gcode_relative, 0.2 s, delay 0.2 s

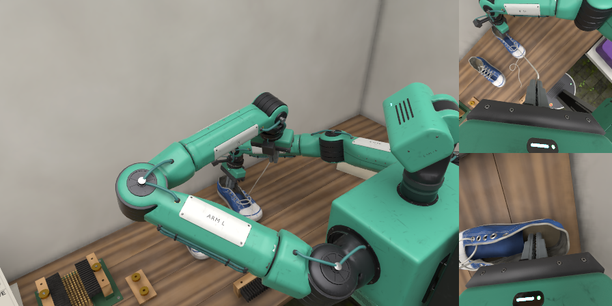R 770 -1 33, 2 24 -97, 100 -5 1, 5. L 444 55 416, 18 -27 -94, -83 -55 0, 2. Base. Camera -200 650 1073, 67 -46 -59, -58 -81 -3

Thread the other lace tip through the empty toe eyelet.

T1 G91 G1 X0.0 Y0.0 Z0.0 A0.0 B0.0 C0.0 S7.2
T2 G91 G1 X-10.1 Y2.0 Z15.3 A0.0 B-0.2 C1.1 S0.0
